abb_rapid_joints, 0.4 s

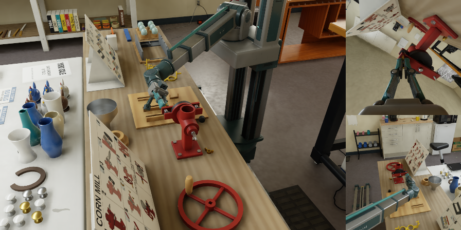R joints -27 79 105 103 98 -55 41, 666 523 125, 15 99 0, -81 12 -57, 3. Torso joints 597. Base. Camera 999 1444 771, -30 -76 -58, -93 38 -1
MoveAbsJ [-27.1,78.6,104.5,102.6,98.4,-55.2,40.9], vmax, fine, tool0;
g_MoveTo 3.3;
Set_torso [596.5];
Set_base [0.0,0.0,0.0];

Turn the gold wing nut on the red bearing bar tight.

MoveAbsJ [-27.1,78.6,104.5,102.6,98.4,-55.2,41.5], vmax, fine, tool0;
g_MoveTo 18.3;
